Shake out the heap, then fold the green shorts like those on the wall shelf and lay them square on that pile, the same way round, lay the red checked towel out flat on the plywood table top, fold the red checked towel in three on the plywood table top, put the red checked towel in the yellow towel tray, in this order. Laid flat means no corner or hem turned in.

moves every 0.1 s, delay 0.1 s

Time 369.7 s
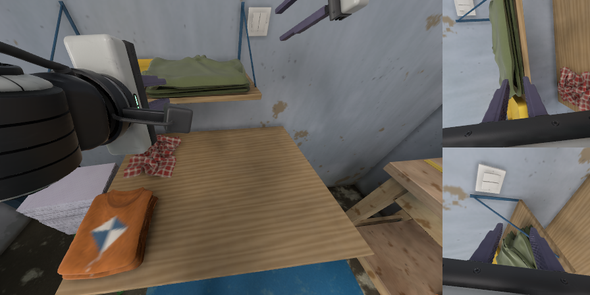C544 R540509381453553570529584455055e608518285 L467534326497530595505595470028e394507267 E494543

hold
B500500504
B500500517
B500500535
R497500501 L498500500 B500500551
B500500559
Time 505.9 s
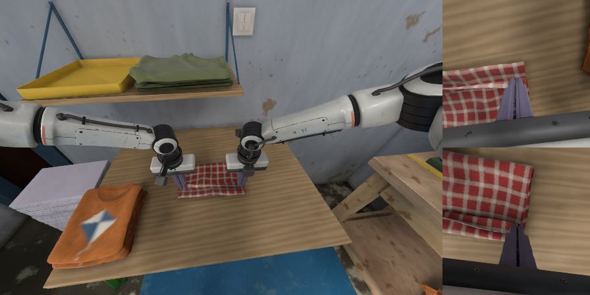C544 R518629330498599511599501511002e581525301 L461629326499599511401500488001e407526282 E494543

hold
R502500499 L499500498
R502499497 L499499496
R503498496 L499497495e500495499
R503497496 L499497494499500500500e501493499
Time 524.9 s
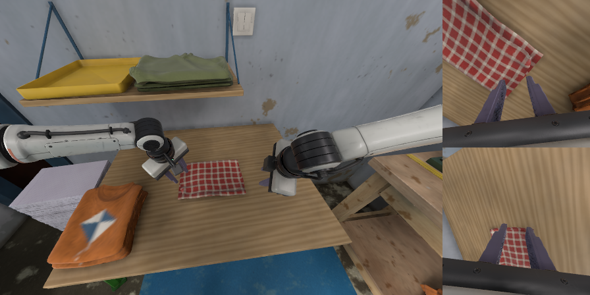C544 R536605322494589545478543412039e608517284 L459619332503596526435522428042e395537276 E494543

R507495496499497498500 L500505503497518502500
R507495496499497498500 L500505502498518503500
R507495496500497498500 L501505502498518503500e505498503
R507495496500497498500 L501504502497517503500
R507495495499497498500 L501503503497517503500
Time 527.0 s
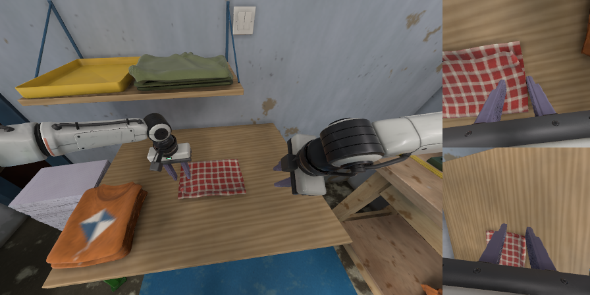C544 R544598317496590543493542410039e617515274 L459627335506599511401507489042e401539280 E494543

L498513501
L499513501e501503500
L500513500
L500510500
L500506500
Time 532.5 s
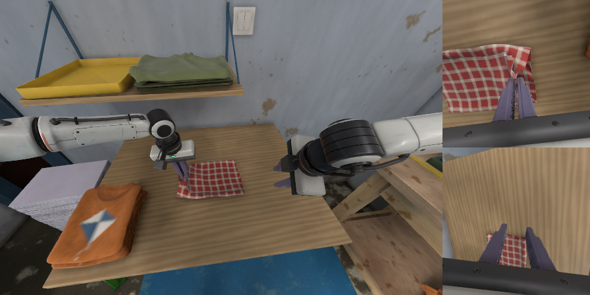C544 R544599317496590543493542410039e617515275 L463622334505599512401507486007e402537281 E494543

L494514504
L494514504500501500500
L494513503501501500500
L494511502
L494509501
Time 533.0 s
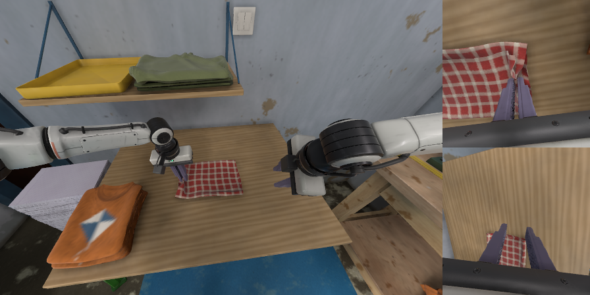C544 R544599317496590543493542410039e617515275 L460630336506599512401507488007e401542281 E494543

L494507501
L496505500
L498503500
hold
hold
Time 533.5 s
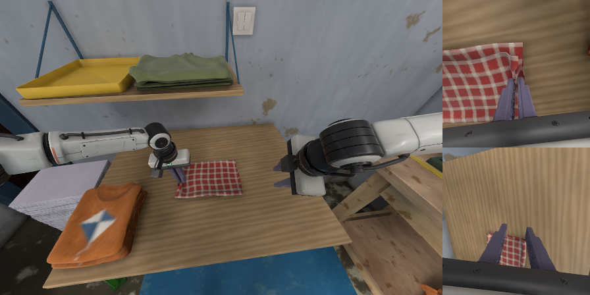C544 R544599317496590543493542410039e617515275 L457633336506599512401507488007e400543280 E494543

L502497498
L504492496e501493501
L505487495e502490502
L507485494499499500500
L508482491499498500500
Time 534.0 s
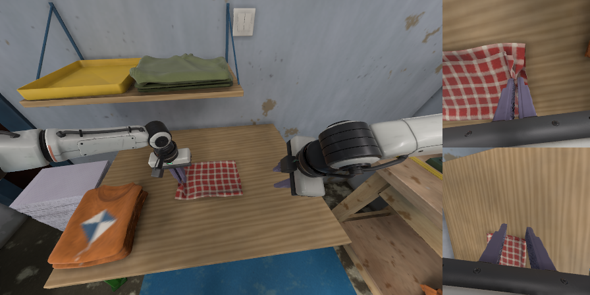C544 R544600317496590543493542410039e617515275 L459630335506599512401507488007e400542280 E494543

L509478491500498500500
L509477490500498500500
L509477489500498500500
L509477489500497500500
L509477489500497500500
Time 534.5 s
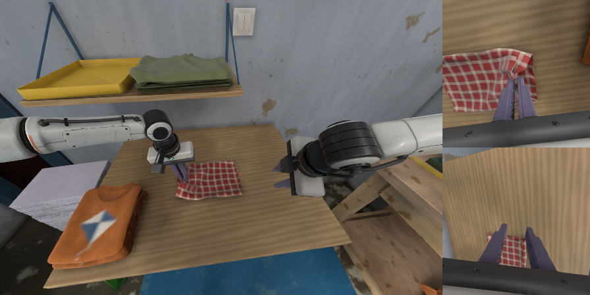C544 R544600317496590543493542410039e617515275 L464618329505599513402507484007e399536279 E494543

L509476489500498500500e501484499
L509476489500498500500
L508477489499497500500
L508476489500497499500
L508476489500497499500
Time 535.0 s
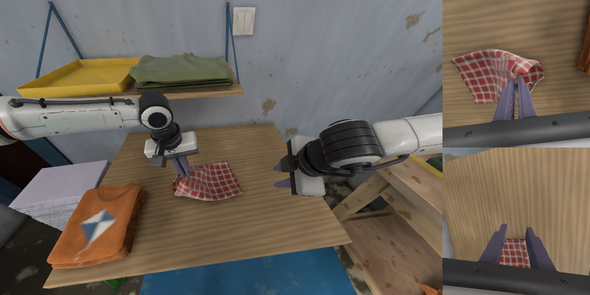C544 R544599317496590543493542410039e617515275 L469605323505599513403508479007e400528279 E494543

L507476490500497500500
L505476491499496500500
L503475492500495500500
L501474493499493500500e500484496
L499473494499492500500e500482495
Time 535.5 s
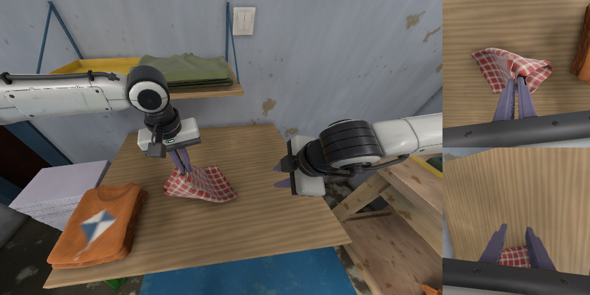C544 R544599317496590543493542410039e617515275 L472591318505599514405509471007e400522278 E494543

L498474495499492500500
L497474495499492500500
L497474495500492500500
L497475495500492500500
L498478496499492500500
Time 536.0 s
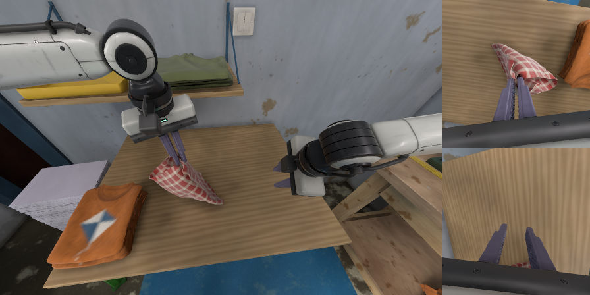C544 R544599317496590543493542410039e617515275 L471577315503599514410509457007e400514275 E494543

L498481497499493500500
L499485497500496500500
L499489497500498500500
L499494498
hold
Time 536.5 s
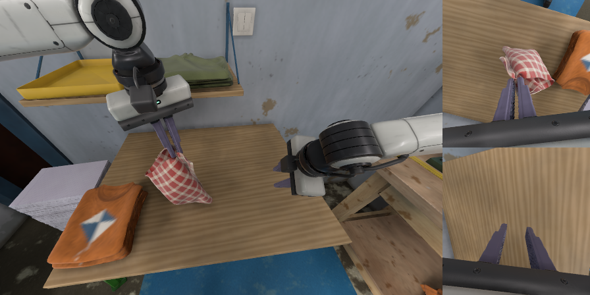C544 R544599317496590543493542410039e617515275 L470568313502599514415509449007e400510273 E494543

hold
hold
hold
hold
hold
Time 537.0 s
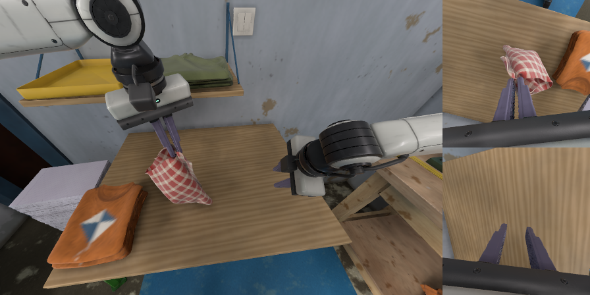C544 R544599317496590543493542410039e617515275 L470568313502599514415509449007e400509273 E494543

hold
hold
hold
L499500500500499500500 B500500499
R501500500 L498500499 B500500496
R503500499500501500500 L498500498 B501500493
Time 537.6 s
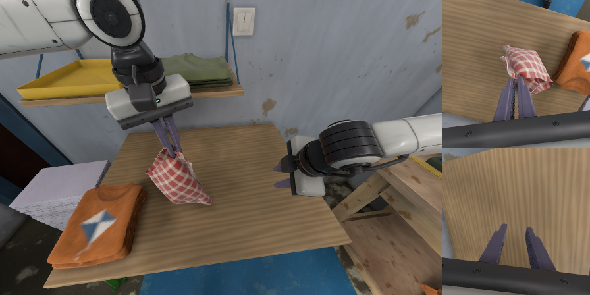C544 R544599317496590543493542410039e617515275 L470568313502599514415509448007e400510273 E494543

R504500498 L497500497500499501500 B502500491
R505500498500501500500 L495500496 B503500488
R505500499500501500500 L493500495500498500500e494497494 B503500485
R504500499500501500500 L492499494500497500500 B503500483
R504500498500501500500 L491499492500497500500 B504500481
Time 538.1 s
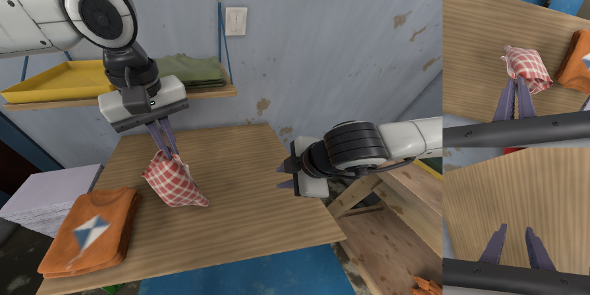C544 R546599316496590543492542410039e619516273 L467568311502599514416509446007e398509271 E494543

R504500498500501500500 L489500492500497500500 B504500480
R503500499500501500500 L488500492499497500500 B505500479
R502500499 L487500490499496500500 B505500478
R502500499500501500500 L486500489500496500500 B505500477
L486500489500496501500 B504500477
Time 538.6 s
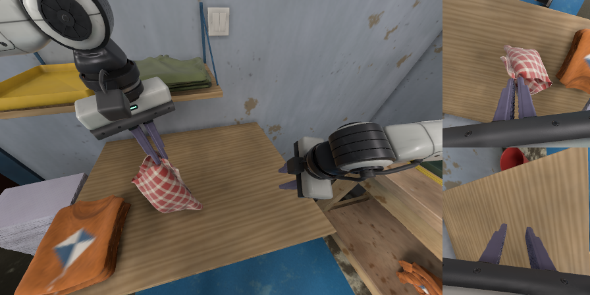C544 R548599315497590543490542410039e620517271 L461568307501599514420509441007e392509267 E494543

L486500489499496501500 B504500478
L486500489499496500500 B504500479
R499500501 L486500489500496500500 B504500480
R498500501 L486500490500496500500e489499487 B504500482
R498500501500499500500 L488500490500496500500 B504500484
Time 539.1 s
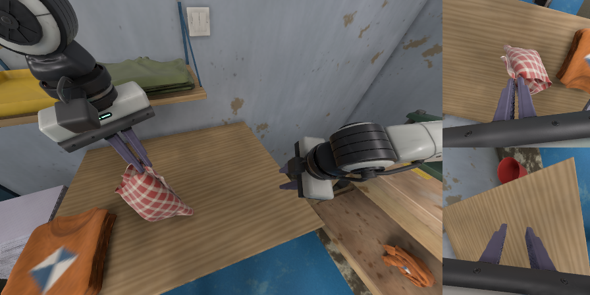C544 R548599315497590543489542410039e621517271 L454568301500599514425509435007e386511261 E494543

R497500501 L489500491499496500500 B503500486
R497500501500499500500 L490500492499497501500 B502500488
R496500502 L492500493500497501500 B502499491
R496500502500499500500 L493499494 B501500495
R495500502500498500500 L494499497500498500500 B500500498
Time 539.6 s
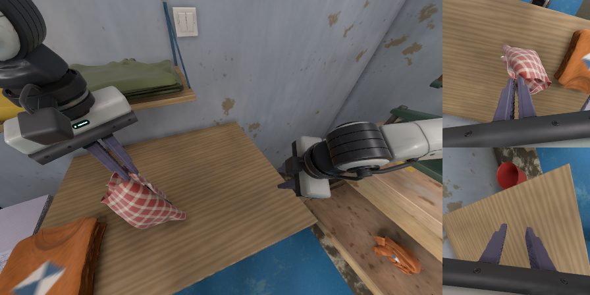C544 R546599316496590543491542410039e619517273 L448568296498599514429509430007e381511255 E494543

R494500502 L495500497
R495500501 L497500497500499500500
R498500501 L499500499
R499500501500499500500 L499500500
hold
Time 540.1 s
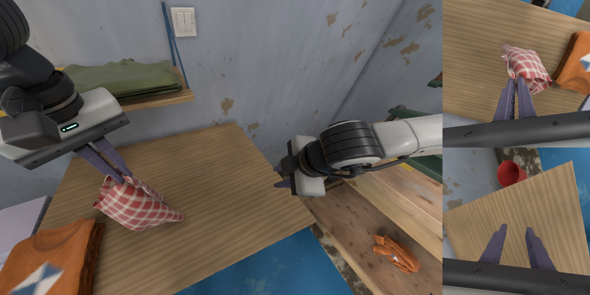C544 R544599316496590543492542410039e617516275 L446568294498599514431509428007e379512253 E494543

hold
R500500500
hold
hold
E503498
E520488
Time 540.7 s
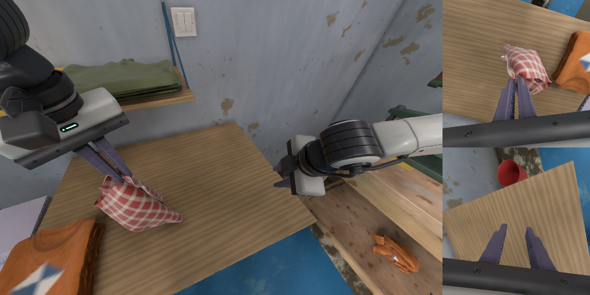C543 R544599317495590543493542410039e617516275 L446568294498599514431509428007e379512253 E494543

E550471
E584452
E611436
E623429
E617432
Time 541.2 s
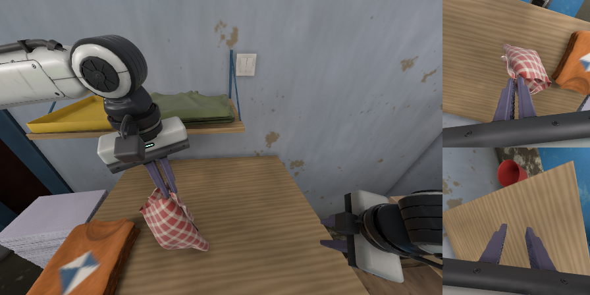C531 R574605293511590541461542418039e627521228 L474574308503599513410509458007e398517293 E516531

E594446
E560466
hold
hold
hold
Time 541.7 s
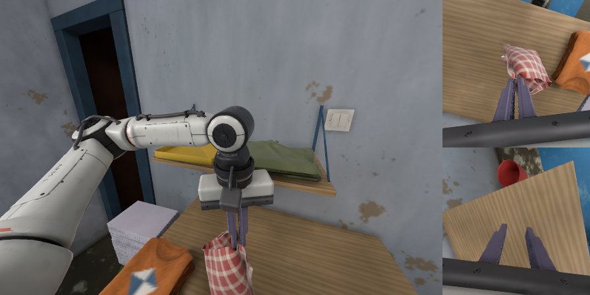C518 R595611258526590534432542440039e619528177 L509580311508599511400509497007e433524328 E539517

hold
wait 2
L498497502500499499500
L496493503500497499500
L494489505500494498500
L492486506499492497500
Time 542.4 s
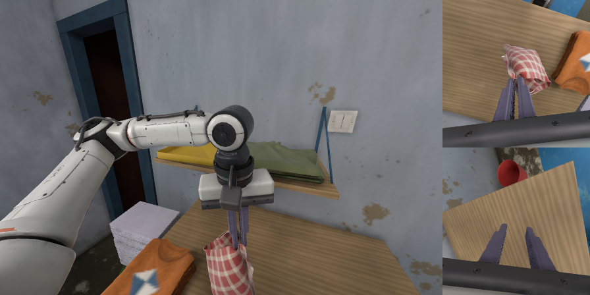C518 R595611258527590534432542441039e618528176 L509579311509599511401510496007e433524328 E539517

L491483508499490496500
L490481509500489495500
L489480509500488495500
L489480509499488495500
L489479510499489495500
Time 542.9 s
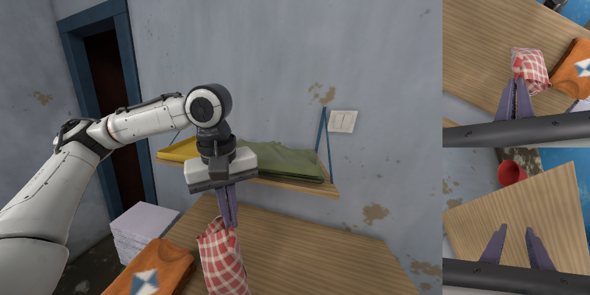C518 R595611258527590534432542441039e618528176 L504569316515598513404518477004e424524325 E539517

L489479510499489495500
L489479510499488495500
L489479510500488495500
L488479510500488495500e487499493
L488478510500488495500e488498493
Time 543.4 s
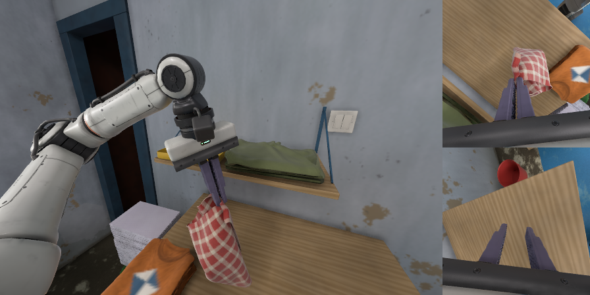C518 R595611258527590534432542441039e618528176 L498558321522596515414527457004e416525322 E539517

L488477511502489495500e489499494
L488476511504491494500e489499493
L488475511506491493500
L487473512507491493500
L487473512507492494500
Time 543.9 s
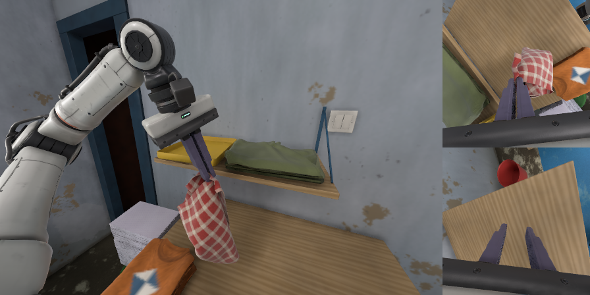C518 R595611258527590534432542441039e618528176 L492546326529593523426537444004e409525318 E539517

L487473512507492494500
L487473512508491494500
L487473511508491494500
L487472511507492493500
L486472512507492493500
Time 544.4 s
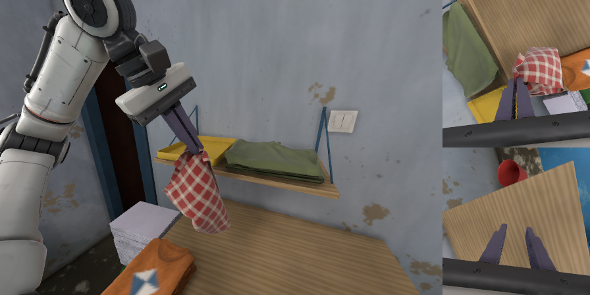C518 R595611258527590534432542441039e618528176 L484530333535584543443555439004e406524316 E539517

L486472512508491493500
L486473511508491493500
L487472512507492493500e495496494
L487472514507492494500
L487471517509492494500
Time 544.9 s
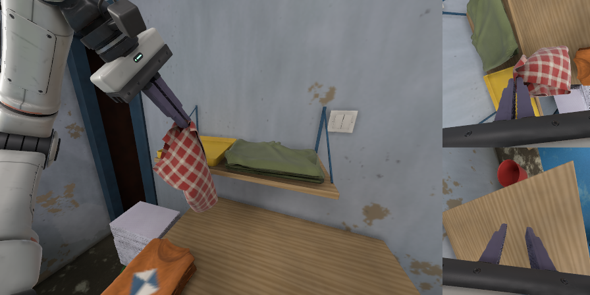C518 R595611258527590534432542441039e618528176 L476514339537572559460569440004e404523313 E539517

L488471520510493494500
L488471523511494495500
L488471525511495495500
L489471526511495494500
L490472527511494494500
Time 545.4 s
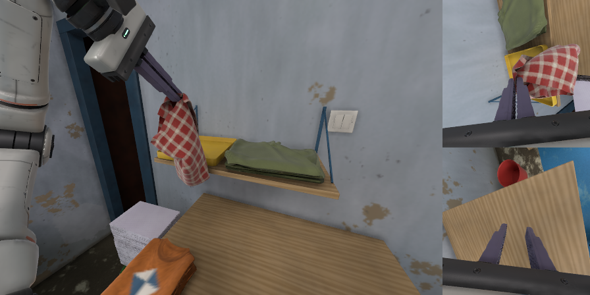C518 R595611258527590534432542441039e618528176 L469498351536556574475583449004e403522312 E539517

L493475529511495495500
L496479530510496496500
L500486532507497497500e500501501
L504492534504498498500e502500502
L507496535503498499500e504501504
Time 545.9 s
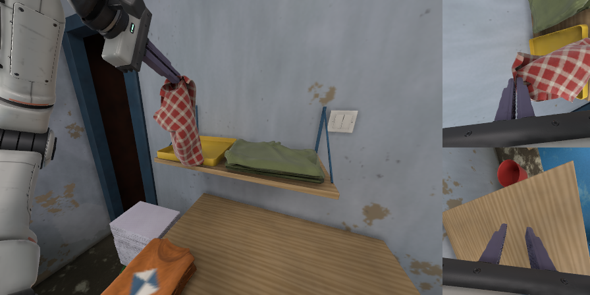C518 R595611258527590534432542441039e618528176 L466486367533540585485591462004e403523313 E539517

L510498537503498499500e506501505
L510499537504498499500
L510500536504499499500
L511500536503499499500
L511501536502499499500
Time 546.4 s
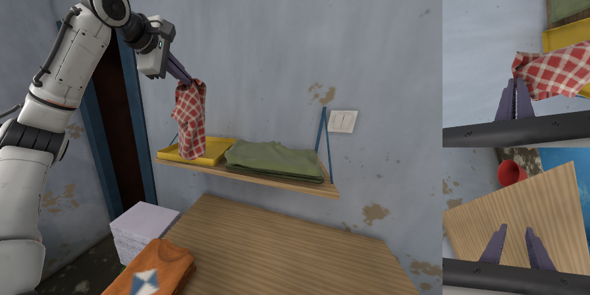C518 R595611258527590534432542441039e618528176 L470485387531535588488594467004e407523316 E539517

L512502536503499499500
L512503535
L512503534502500499500
L511503533503500499500e511497505
L510503529503499499500e510497504
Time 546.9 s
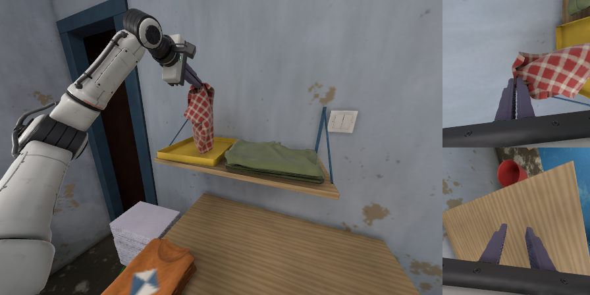C518 R595611258527590534432542441039e618528176 L477487407531533589489595469004e414522320 E539517

L508502524502499499500e510498504
L507502519
L505501514501500499500
L503500507
L500499502
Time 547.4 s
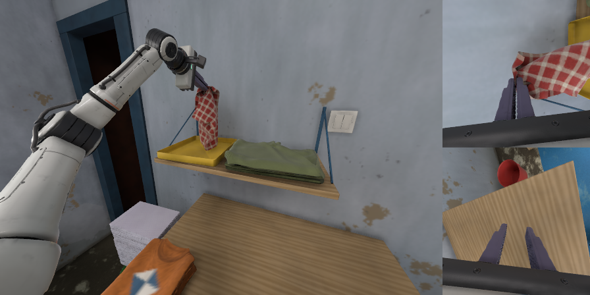C518 R595611258527590534432542441039e618528176 L481488419530530591490595471004e420520322 E539517

hold
hold
hold
L500500500
hold
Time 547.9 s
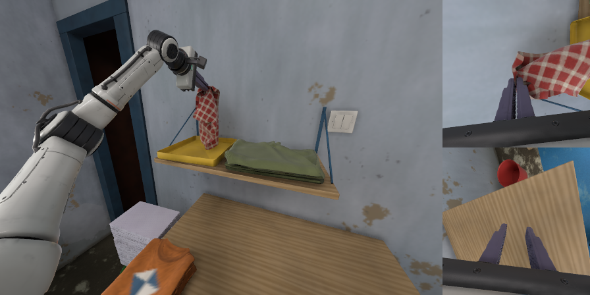C518 R595611258527590534432542441039e618528176 L481488420530529591491596472004e420520322 E539517

hold
hold
hold
hold
hold
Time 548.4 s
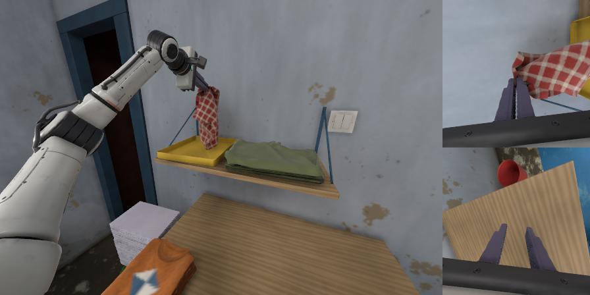C518 R595611258527590534432542441039e618528176 L481488420530529591491596472004e420520322 E539517

hold
hold
L499495497
L498490493
L497484488
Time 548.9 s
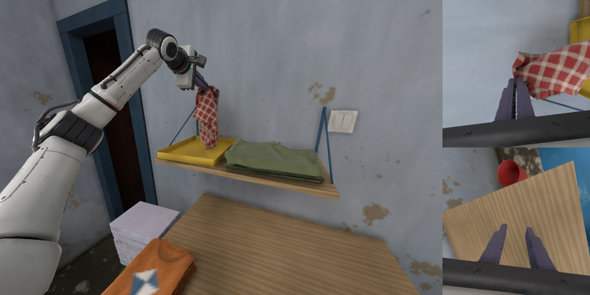C518 R595611258527590534432542441039e618528176 L481487419530529591491596472004e420520322 E539517

L495481484
L493480479
L492480475499500501500
L491483471497500501500
L491485468496501501500
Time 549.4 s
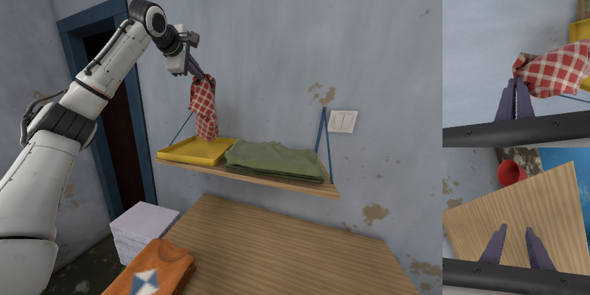C518 R595611258527590534432542441039e618528176 L477477408530531590490595471004e420516320 E539517

L490488467496501502500e495488490
L490490466496501502500
L490493464495501502500
L491495464495501502500
L491498463495501502500
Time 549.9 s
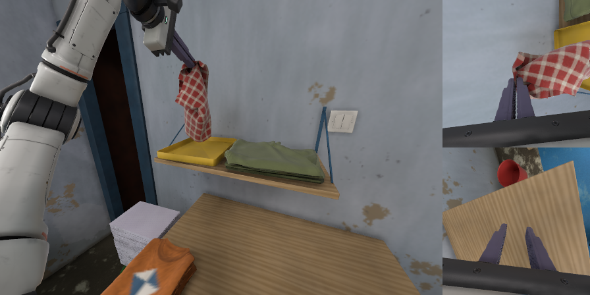C518 R595611258527590534432542441039e618528176 L472471389531538587487592464004e417511315 E539517

L491500463494501502500
L491501463494501502500
L492501463494501502500e495491491
L494502463494501502500
L496505464494501502500
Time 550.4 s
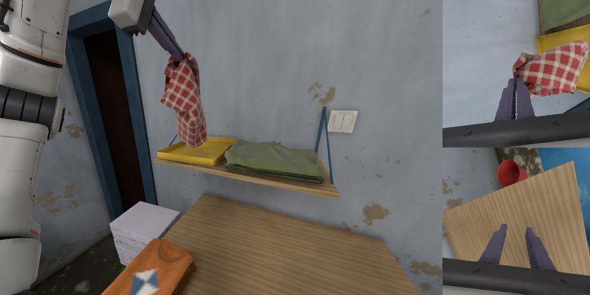C518 R595611258527590534432542441039e618528176 L468471369531548582483588455004e414508311 E539517

L501510468493501503500
L507514472492501503500e501493494
L513520475491501504500e499492492
L516524477491501504500e498493491
L519526479491501504500e500493493
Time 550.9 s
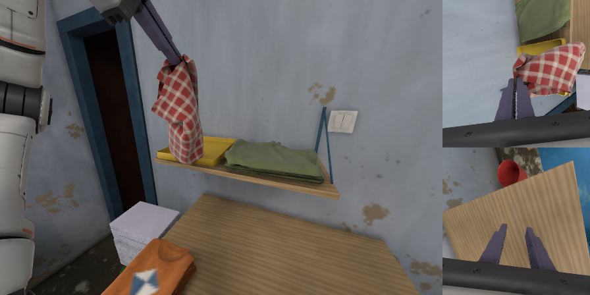C518 R595611258527590534432542441039e618528176 L471479352529560575478580444004e414504308 E539517

L521527480491501503500e502494496
L522527480490502504500e504494498
L521527480490502504500e507494499
L521527480490501504500e508496501
L521528481491501503500e509497503
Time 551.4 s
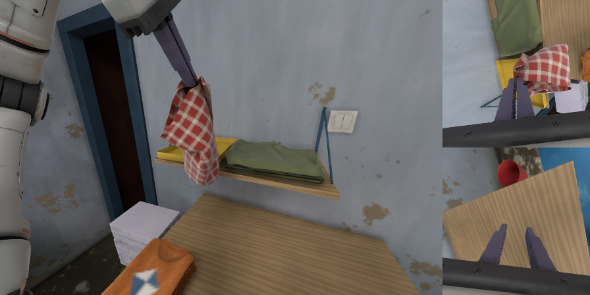C518 R595611258527590534432542441039e618528176 L482493341526573563471568432004e415500305 E539517

L521529482491501503500e509498504
L521529485492501503500
L520530488494501503490
L521530489495500502500
L521531490495500501500
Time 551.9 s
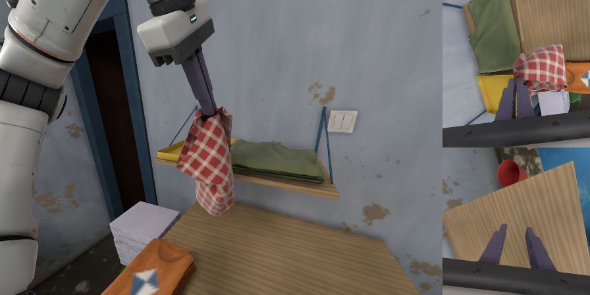C518 R595611258527590534432542441039e618528176 L494510333522583552467556424004e420500308 E539517

L520531491495501502500
L520531492495501502500e509501505
L521531492495500501500
L521531492496500501500
L520532492496500502500
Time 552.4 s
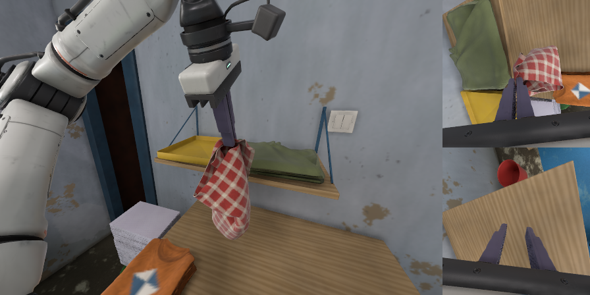C518 R595611258527590534432542441039e618528176 L505527329519587545466549420003e425501312 E539517

L519532493495500502500
L518532495495500501500e512503506
L517533498e510504506
L515533500499501500500e509506508
L513533503e508508508
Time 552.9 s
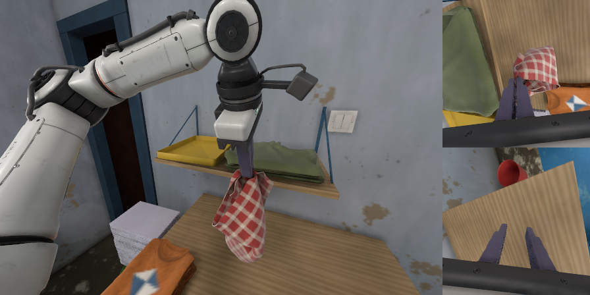C518 R595611258527590534432542441039e618528176 L515545326517590539465543417003e433502316 E539517

L512533504e507508508
L510530503e507508507
L509525503e506507506
L507519503
L505514502
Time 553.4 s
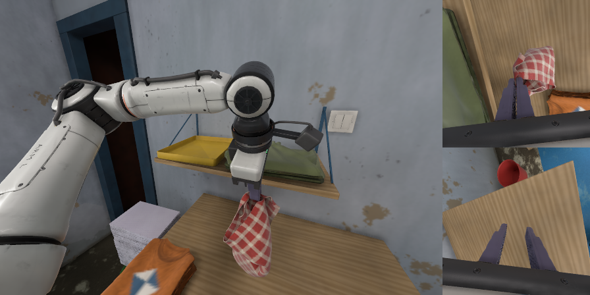C518 R595611258527590534432542441039e618528176 L521561328517591539464542417003e437506320 E539517

L502507501
hold
hold
hold
hold
